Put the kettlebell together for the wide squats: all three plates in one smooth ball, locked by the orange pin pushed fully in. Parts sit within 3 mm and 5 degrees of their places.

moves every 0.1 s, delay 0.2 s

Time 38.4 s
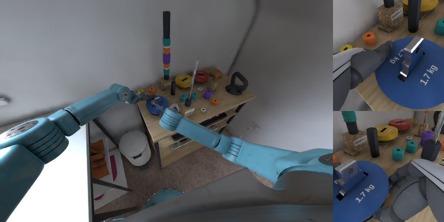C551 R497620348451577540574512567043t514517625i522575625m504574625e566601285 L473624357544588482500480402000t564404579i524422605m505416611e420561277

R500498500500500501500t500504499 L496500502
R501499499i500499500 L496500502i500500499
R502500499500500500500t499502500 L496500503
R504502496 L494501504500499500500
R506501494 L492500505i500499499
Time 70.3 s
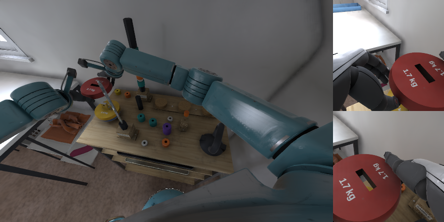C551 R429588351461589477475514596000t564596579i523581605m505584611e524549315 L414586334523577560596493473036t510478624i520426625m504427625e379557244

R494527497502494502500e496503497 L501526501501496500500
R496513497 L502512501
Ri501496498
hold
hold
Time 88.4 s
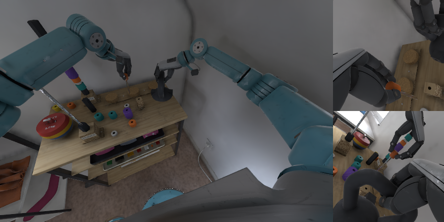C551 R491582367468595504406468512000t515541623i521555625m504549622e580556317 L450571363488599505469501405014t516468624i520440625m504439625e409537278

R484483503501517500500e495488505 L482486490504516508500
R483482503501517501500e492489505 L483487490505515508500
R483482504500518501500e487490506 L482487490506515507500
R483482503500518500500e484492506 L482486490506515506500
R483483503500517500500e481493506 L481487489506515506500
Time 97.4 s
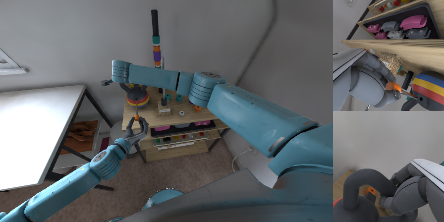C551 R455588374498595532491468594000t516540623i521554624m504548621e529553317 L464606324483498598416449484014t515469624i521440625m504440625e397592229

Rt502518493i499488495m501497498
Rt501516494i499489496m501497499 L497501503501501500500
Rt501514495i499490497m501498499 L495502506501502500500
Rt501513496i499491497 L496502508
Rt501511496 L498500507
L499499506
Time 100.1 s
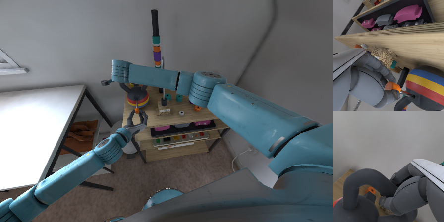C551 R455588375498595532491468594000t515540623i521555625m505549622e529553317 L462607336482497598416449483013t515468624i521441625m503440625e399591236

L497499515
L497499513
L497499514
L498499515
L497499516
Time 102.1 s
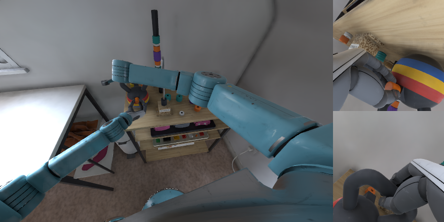C551 R455588375498595531490469594000t515539624i521556625m505550622e529553317 L459607354482497598416449483013t515468624i521441625m503440625e403586249

Rt503510496m500498499 L500499499t501493498i499504499m500502499
L500499498t501495499i499504499
L500499497t501496499i499503499m500502499
Lt500496499
L501500499t500497499i500502499m501501500
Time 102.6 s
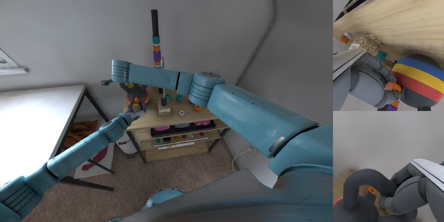C551 R455588374498595531490469594000t516540623i521556625m505550622e529553317 L458606353482496598416449483015t516470624i521440626m503439625e402586248

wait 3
Lt499497500
hold
L501500499
Lt500497499i500501500
hold
hold
R500502500t501505499i500495499m500499500 Lt500498500m500501500
Rt500501500i500500501m500499500 Lt500500501i500500499m500501500
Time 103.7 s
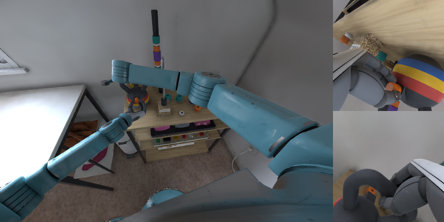C551 R455588374498595532490468594000t516539623i521555625m505549622e529553317 L459607353482496598416449482016t516471625i522439626m504439625e402586248

Rt500499500i500501500m500501500 Lt500501500i500499500m500499500
Rt500499500i500501499m500502500 Lt500502500i500498500m500498500
Rt500498500i500501499m500503500 Lt500502499i500497500m500497499
Rt500498500i500502500m500504500 Lt500503500i500497500m500497500
Rt500491500i500509500m500512501 Lt500507500i500491500m500492500
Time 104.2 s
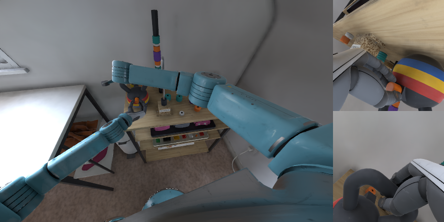C551 R455588374498595532491468594002t515537624i521557625m505551622e529553317 L459607353482496598416449483019t516472625i522438625m504437626e402586248

Rt500485501i500514500m500515502 Lt500506500i500491500m500492500
Rt500484501i500515500m500517502
Rm499513502
hold
Li499500500
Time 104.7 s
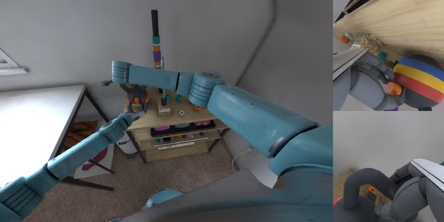C551 R455588374498595532491468594035t515522625i521573625m505569624e529553317 L459607353482496598416449483036t515479625i522428625m504428625e402586248

Rm500502500
hold
R500494499 L501500494
R500482496 L504499482
R501470491e504486504 L505498470
R502464487e504482505 L506496462
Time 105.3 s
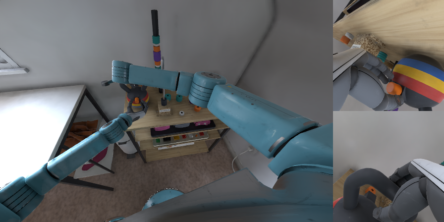C551 R455588374498595532491468594042t515518625i521575625m504575625e529553317 L459607352482496598416449483036t515479625i521428625m504428625e402587248

R503463486e504481505 L507493461
R503468484 L507491465t500499500
R502478487 L504492476
R501490494 L502496489
hold
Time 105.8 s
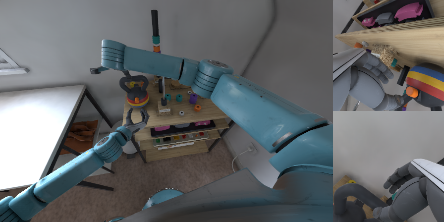C551 R456569367498595532490468594042t515518625i521575625m504576625e531544320 L463603333482497598416449483036t515479625i521428625m504428625e398590235

hold
L500500500
hold
hold
hold
R500501501
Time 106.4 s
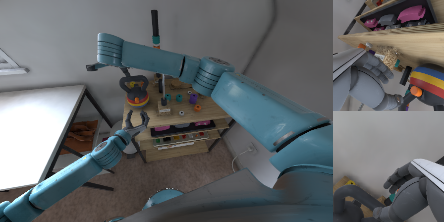C551 R456568366498595532491468594042t515518625i521575625m504576625e531544320 L463603331482496598416449483035t515478625i521428625m504428625e398590235

hold
hold
hold
hold
hold
hold
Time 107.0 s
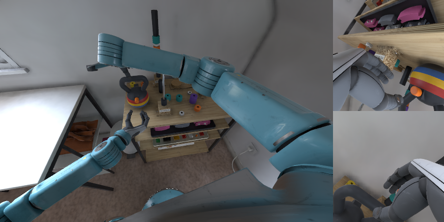C551 R456568366498595532491468594042t515518625i521575625m504576625e531544320 L463603331482496598416449483035t515478625i521428625m504428625e398590235

hold
hold
hold
hold
hold
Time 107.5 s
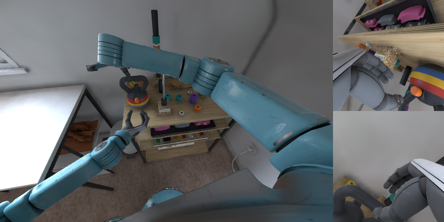C551 R456568366498595532491468594042t515518625i521575625m504576625e531544320 L463603331482496598416449483035t515478625i521428625m504428625e398590235

done
